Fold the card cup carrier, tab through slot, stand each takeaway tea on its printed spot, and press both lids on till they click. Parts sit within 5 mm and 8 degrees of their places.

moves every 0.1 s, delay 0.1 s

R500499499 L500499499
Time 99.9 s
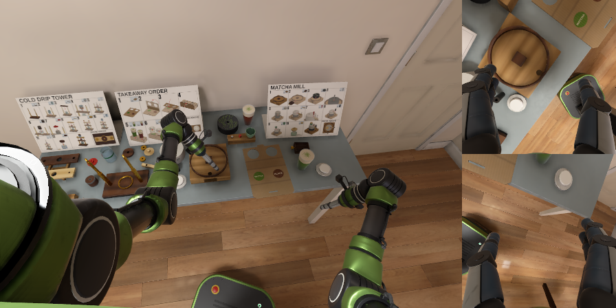C556 R605709339508591540582471549126t500425646i512574647m488574647e570653251 L471709387527594519560499420126t500575645i512426647m488426647e448645304

B500498501
B502493503
B504485507
B506477510
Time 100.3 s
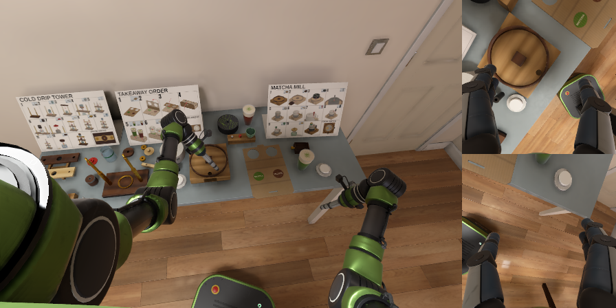C556 R606709339508591540582471549126t500425646i512574647m488574647e572653251 L472710387527594519560499420126t500575645i512426647m488426647e450645304

B507470513
B509463516
B511456519
B513450522
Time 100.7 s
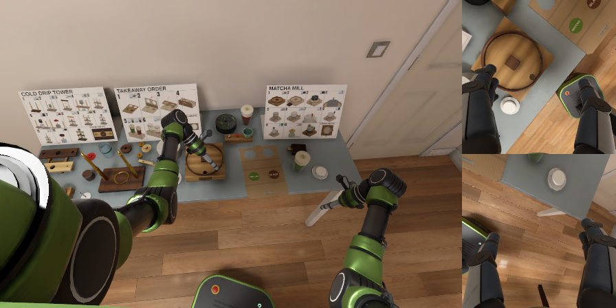C556 R605709339508591540582471549126t500425646i512574647m488574647e571653251 L472709387527594519560499420126t500575645i512426647m488426647e449645304

R500500499 B515445524
B516441526
B517437528
B517434529
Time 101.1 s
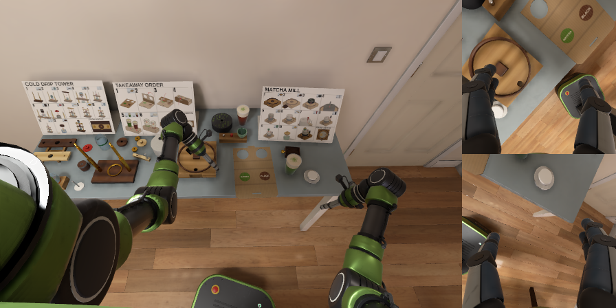C556 R605709340508591540582471549126t500425646i512574647m488574647e571653251 L472710387527594519560499420126t500575645i512426647m488426647e448645304

B518432530
B519430531
B519429532
B519429531
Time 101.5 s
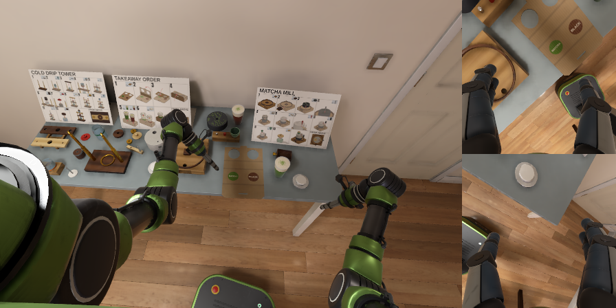C556 R605709340508591540582471549126t500425646i512574647m488574647e570653252 L471709387527594519560499420126t500575645i512426647m488426647e448645305

B518431530
B518433530
B517436529
B516439527
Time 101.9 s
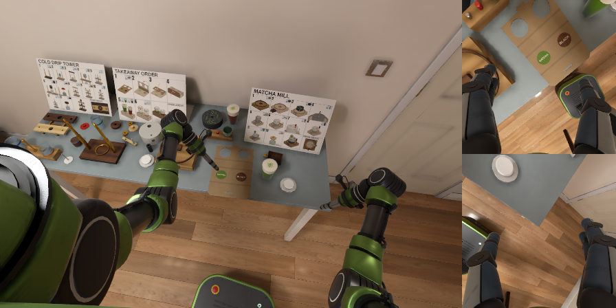C556 R604709340508591540582471549126t500425646i512574647m488574647e569653252 L471709387527595519560499420126t500575645i512426647m488426647e447645305

B515444525
B514449523
B512454520
B510460517
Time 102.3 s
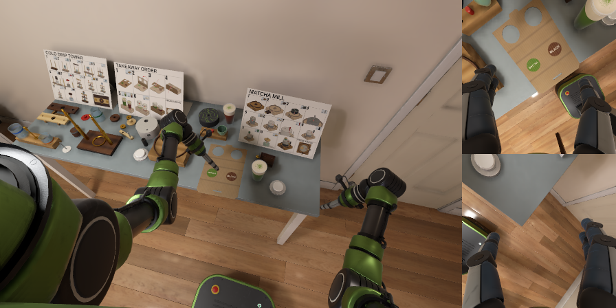C556 R604710339508591540582471549126t500425646i512574647m488574647e567653251 L471709387527595519560499420126t500575645i512426647m488426647e445645305

B508467514
B507474512
B505482508
B502490505
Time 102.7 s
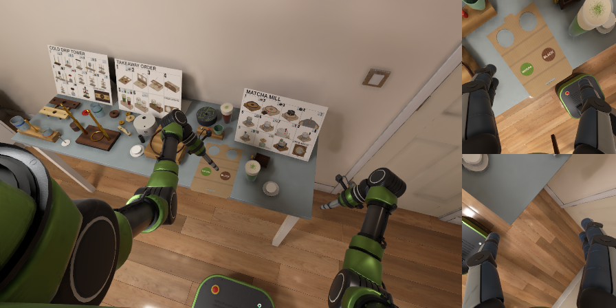C556 R604710339507591540582471549126t500425646i512574647m488574647e568653251 L470709387526595519560499420126t500575645i512426647m488426647e446645304

hold
hold
hold
hold
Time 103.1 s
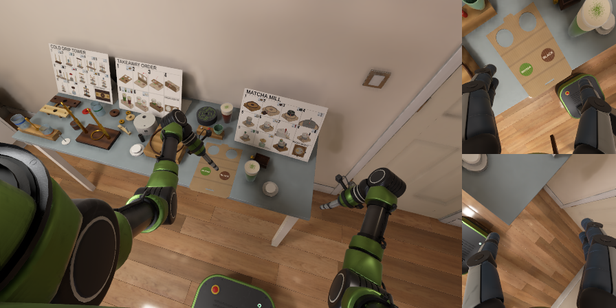C556 R605709339508591540582471549126t500425646i512574647m488574647e571653251 L472709387527594519560499420126t500575645i512426647m488426647e449645304

hold
hold
hold
hold
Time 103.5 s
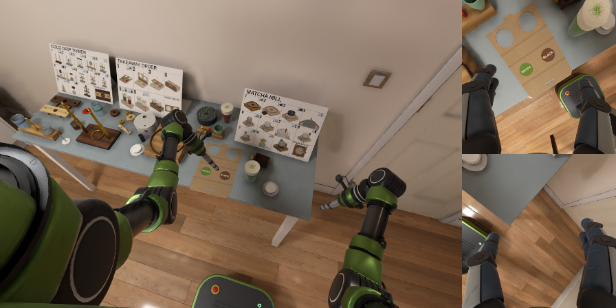C556 R605710339508591540582471549126t500425646i512574647m488574647e570653251 L471709387527595519560499420126t500575645i512426647m488426647e448645304

hold
R484500502501498504500t500502500i500498500m500498500 L486494505502498503500t500497500i500503500m500503500
R469502505502496509500t500511500i500489500m500489500 L471489512503495506500t500489500i500511500m500511500
R448504510503494515500t500512500i500488500m500488500 L453482521506491509500t500488500i500512500m500512500
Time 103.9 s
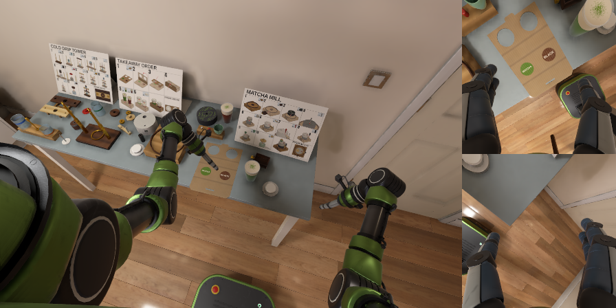C556 R601710340504591541582474550124t500428646i512570647m488570647e570653251 L468708388524595521562501421124t500571646i512430647m488430647e447645304

R435504514505493518500t500511499i500489499m500489499 L439477526507488511500t500489500i500511500m500511500
R425503517506493520500t500510499i500490499m500490499 L430473528508487513500t500489500i500511500m500511500
R421502517508493520500t500511500i500489500m500489500 L425471526508486514500t500489500i500511500m500511500
R419501517509494520500t500512500i500488500m500488500 L423470523508486514500t500489500i500511500m500511500
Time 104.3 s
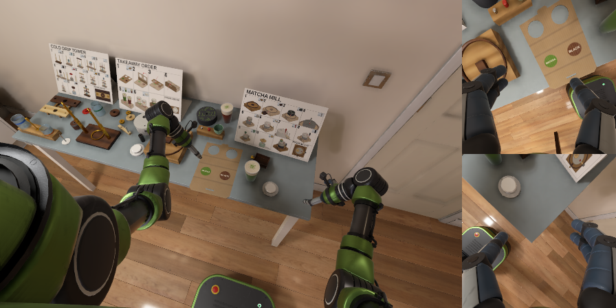C556 R576711346481586546582488556091t500445645i512554647m488554647e567653251 L445700398507595531571517432091t500555646i512447647m488447647e442644306

R418500516511496519500t500513500i500487500m500487500 L422470519508486514500t500489500i500511500m500511500
R418499516512499518500t500512500i500488500m500488500 L422469515507486515500t500489500i500511500m500511500
R418498515513502517500t500512500i500488500m500488500 L422469512507486515500t500489500i500511500m500511500
R418497515514505516500t500512500i500488500m500488500 L422468508507486515500t500500499i500501500m500501500
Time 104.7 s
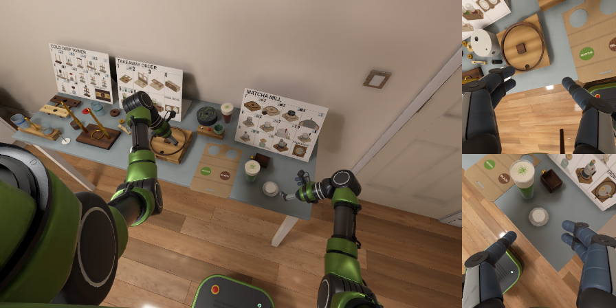C556 R550711352465575556583497556062t500460646i512539647m488539647e562654248 L420691403487592538577534445066t500542646i512459647m488459647e436642308

R419497514515508514500t500512500i500488500m500488500 L421468504507486515500t500491499i500507499m500507499
R427497511516511512500t500504500i500497500m500497500 L421467500508486515500t500497500i500503500m500503500
R439497508515512510500t500513497i500490498m500490498 L421467497507487516500t500495500i500505500m500505500
R461498503511510507500t500502500i500499500m500499500 L422467493507487516500t500491499i500507499m500507499
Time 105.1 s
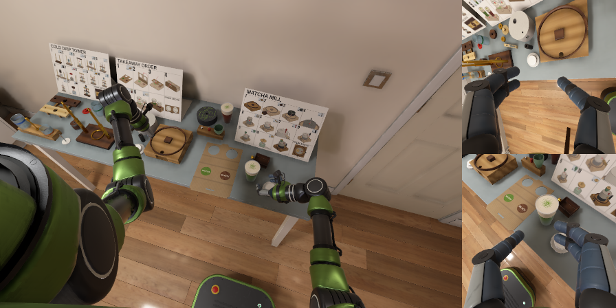C556 R527710356463561570589500546041t500471644i512529646m488529646e557656242 L394681404467585542577550460058t500538645i512463647m488463647e431641308

R480498501t500512497i500491498m500491498 L423468489507488517500t500481496i500515498m500515498
Rt500498501i500500501m500500501 L423469486507489518500t500501500i500501500m500501500
Rt500506499i500495499m500495499 L423472482507491520500i500496501m500496501
Rt500495502i500502501m500502501 L425479479506497523500
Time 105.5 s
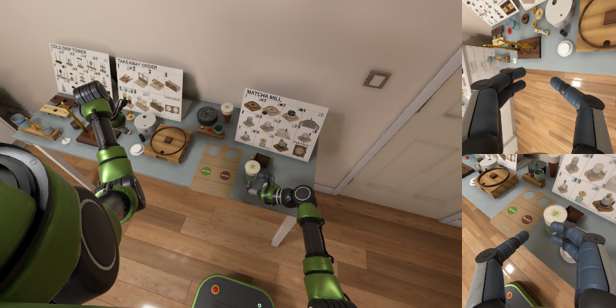C556 R524710357465557574590500543035t500474644i512527646m488527646e556656239 L372672401450575543571564472048t500533645i512468646m488468646e425640307

L432491478505504526500
L460514483503515525500t500501500
L492537491500525522500
L525554499498531517500
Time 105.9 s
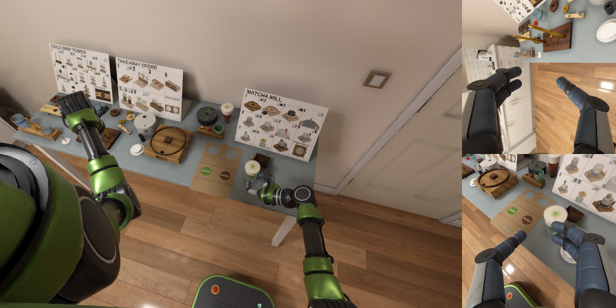C556 R524710357465557574590500543039t500471646i512528646m488528646e556656239 L356673396438558552549581468056t500537645i512464647m488464647e425644300

L545561502496532512500
L557562502496531507500
L561561499495529504500
L563559496495528502500
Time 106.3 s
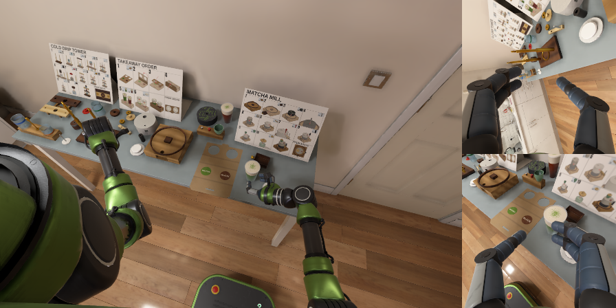C556 R524710357465557574590500543039t500471646i512528646m488528646e556656239 L371693398452555568527583451056t500537645i512464647m488464647e432650291

L564557493495527501500
L565555489496526500500
L565553486496525500500
L566552482496524499500
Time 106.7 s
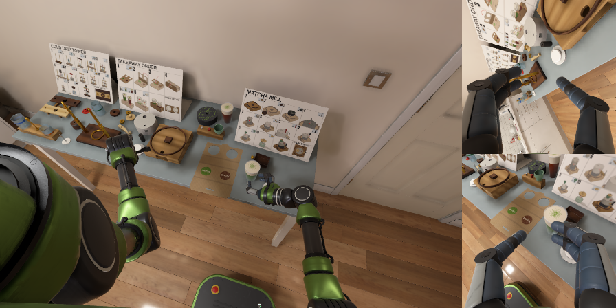C556 R524710357465557574590500543039t500471646i512528646m488528646e556656239 L392711396472558576510581442056t500537645i512464647m488464647e439653284

L566550478496524499500
L566549474496524498500
L565547470497523498500
L564546467497523498500
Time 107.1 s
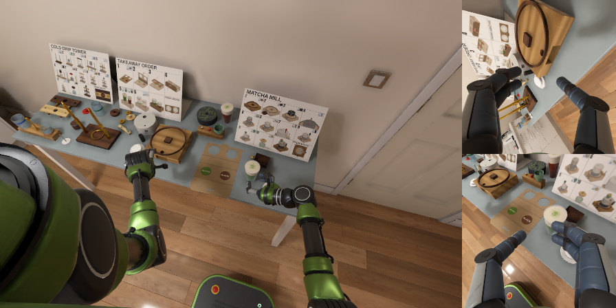C556 R524710357465557574590500543039t500471646i512528646m488528646e556656239 L413727389493562578496578438056t500537645i512464647m488464647e443655277

L562546463497522498500
L562544459496522497500
L560543456496522497500
L558541452497522497500
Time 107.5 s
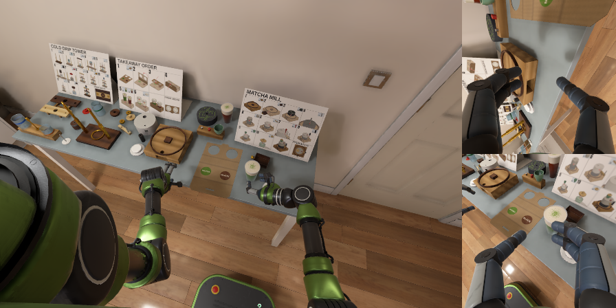C556 R524710357465557574590500543039t500471646i512528646m488528646e556656239 L432741377513565575483576437056t500537645i512464647m488464647e447657270

L556539450497521497500
L548533453497518497500
L539527459497515498500
L525517472498510498500
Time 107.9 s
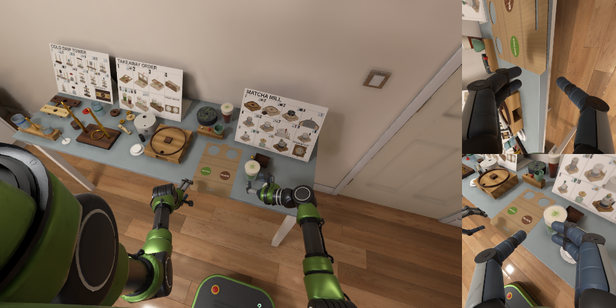C556 R524710357465557574590500543039t500471646i512528646m488528646e556656239 L450754362531567568471574440056t500537645i512464647m488464647e449657263

L513509484499506499500
hold
hold
hold
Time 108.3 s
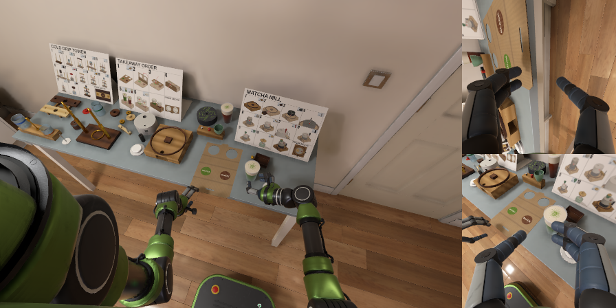C556 R524710357465557574590500543039t500471646i512528646m488528646e556656239 L452755359534567566469574440056t500537645i512464647m488464647e449657261

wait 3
R500499498 L500498499
hold
R500499498
R500499498
hold
hold
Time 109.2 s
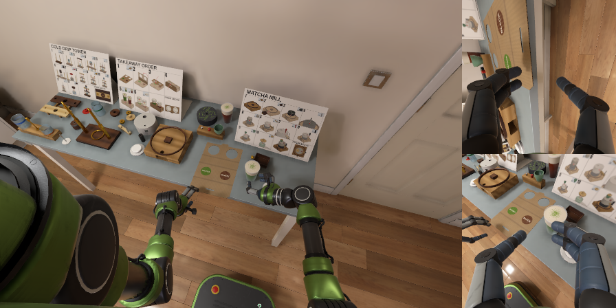C556 R524709357465557574590500543039t500471646i512528646m488528646e556656239 L452755359534567566469574440056t500537645i512464647m488464647e449657261

L506502509
L512506518
L517509527500499500500
L518511527
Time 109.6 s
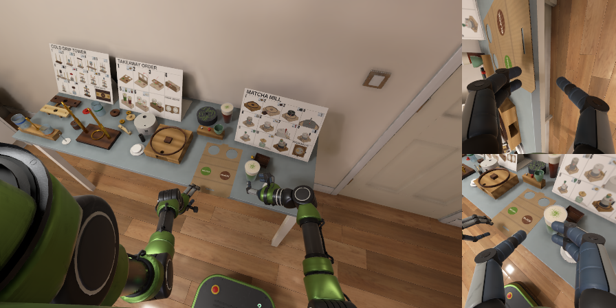C556 R524709357465557574590500543039t500471646i512528646m488528646e556656239 L456757365534567566470574440056t500537645i512464647m488464647e449657266

L514511522
L510511514
L505512506
L502511501
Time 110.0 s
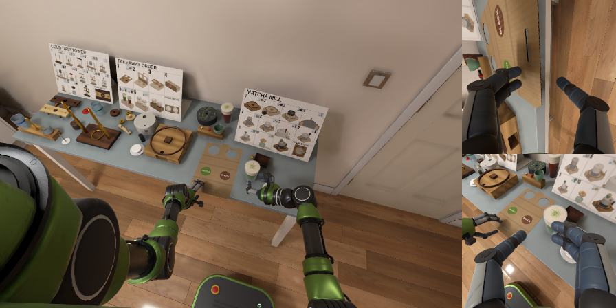C556 R524709356465557574590500543039t500471646i512528646m488528646e556656239 L459761369533567566470574440056t500537645i512464647m488464647e449656275

L500509499
hold
L499502495
L498501491
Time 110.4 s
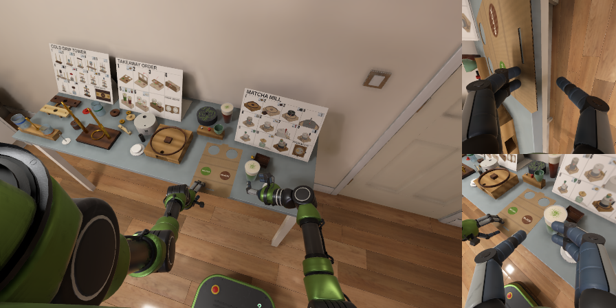C556 R524709357465557574590500543039t500471646i512528646m488528646e556657239 L459763369534567566470574440057t500537645i512463647m488463647e448655278

L497500487
L496500485
L497500488i500503499m500503499
L499499492501500500500t500496501i500501500m500501500
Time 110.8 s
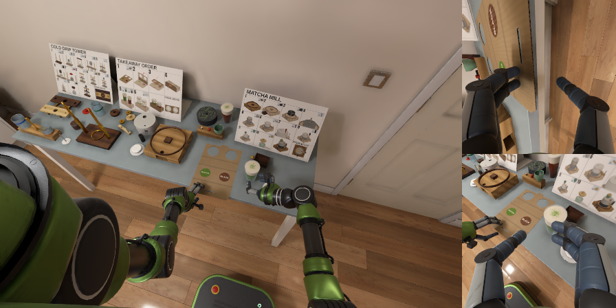C556 R524709357465557574590500543039t500471646i512528646m488528646e556656239 L458763366533567566470574440058t500537645i512462647m488462647e448656274

L500496495503500499500t500488500
L500491496507500497500t500488500
L499490496512500494500t500499499i500503499m500503499
L498492494516500492500t500497499i500509499m500509499
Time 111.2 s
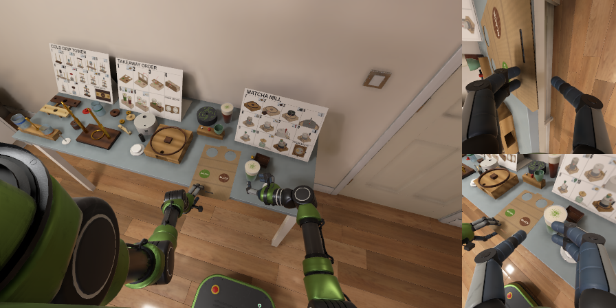C556 R524709356465557574590500543039t500471646i512528646m488528646e556656239 L458761365535562570472578444047t500527645i512463647m488463647e448657269

L498495493519500490500t500497500i500503500m500503500
L498497492520500490500t500496500i500509500m500509500
L498498493521500490500t500495499i500504500m500504500
L498498494520499491500t500484494i500514497m500514497
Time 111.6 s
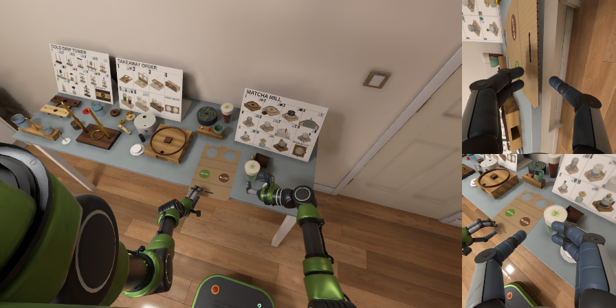C556 R524709357465557574590500543039t500471646i512528646m488528646e556656239 L458759363542542581481591462036t500524645i512471646m488471646e448657267

L497499496515499494500t500500501i500504500m500504500
Li500503501m500503501
Lt500499501i500503500m500503500
Lt500503501i500501501m500501501
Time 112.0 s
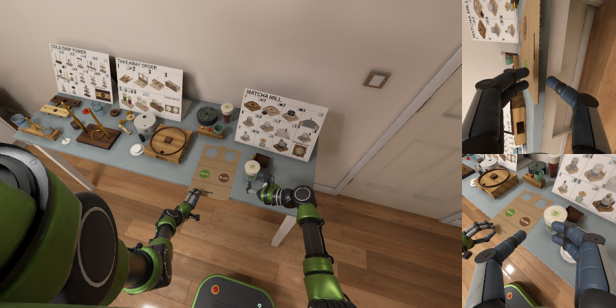C556 R524709357465557574590500543039t500471646i512528646m488528646e556656239 L457759362543529586487596474025t500520645i512478646m488478646e447657268

hold
Lt500505501
Lt500496500i500504500m500504500
L502499498503499498500t500495500i500505500m500505500
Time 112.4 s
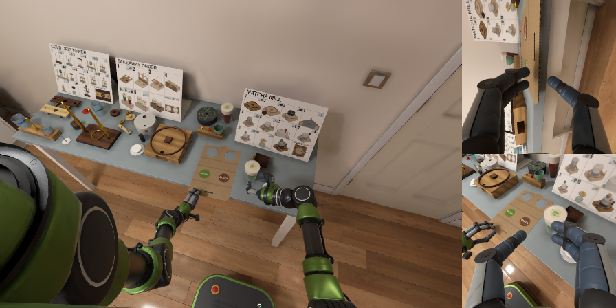C556 R524709357465557574590500543039t500471646i512528646m488528646e556656239 L457759362543529586487596474028t500523645i512478647m488478647e447657269

L502499498505497497500i500505500m500505500
L502500498t500496500i500505500m500505500
Lt500495500i500505500m500505500
Li500505500m500505500
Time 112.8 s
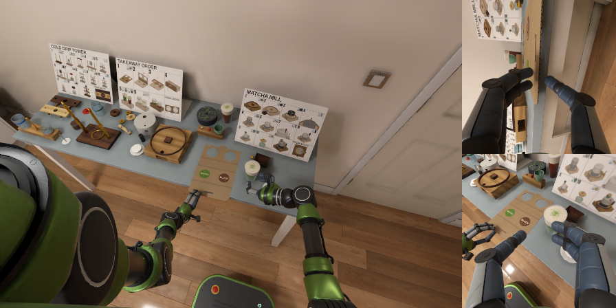C556 R524709357465557574590500543039t500471646i512528646m488528646e556656239 L457759362541525588490597478015t500516645i512484647m488484647e447657270

Lt500495500i500505500m500505500
L500499499t500495500i500505500m500505500
Lt500495500i500505500m500505500
Lt500495500i500505500m500505500
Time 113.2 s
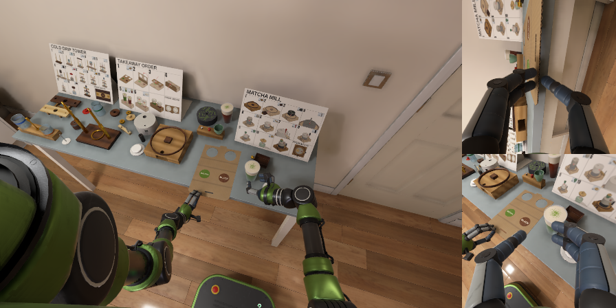C556 R524709357465557574590500543039t500471646i512528646m488528646e556656239 L457759362541524588490597478003t500510645i512490647m488490647e447657270

Lt500495500i500506500m500506500
Lt500496498i500504498m500504498
Lt500485492i500512494m500513494
Lt500476484i500520488m500520488
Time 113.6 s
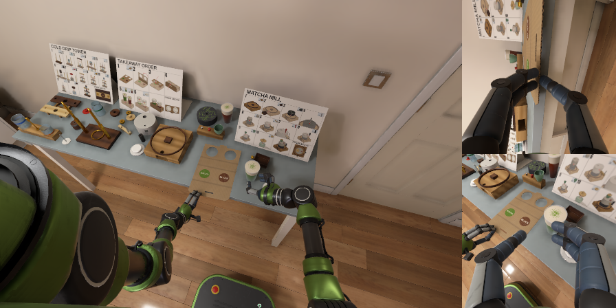C556 R524709357465557574590500543039t500471646i512528646m488528646e556656239 L457759362541524588490597478000t500507645i512492647m488492647e447657270

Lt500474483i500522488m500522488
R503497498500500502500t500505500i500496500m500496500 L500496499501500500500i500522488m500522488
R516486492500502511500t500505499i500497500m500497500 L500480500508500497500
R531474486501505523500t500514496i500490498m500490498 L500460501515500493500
